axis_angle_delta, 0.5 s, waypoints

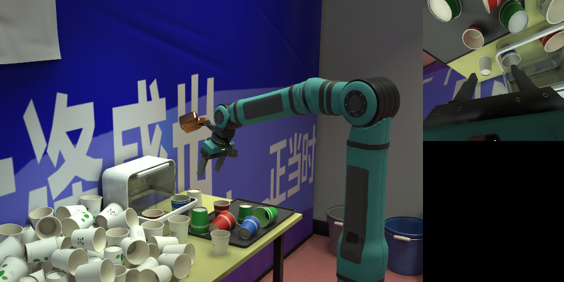R 624 -258 915, 39 -13 -91, 34 94 1, 75. Camera -174 1451 1462, 41 -88 -23, -91 -42 0

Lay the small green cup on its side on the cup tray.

position: -6.5 -1.8 0.8; rotation: 0.31 0.39 -0.87 45.2
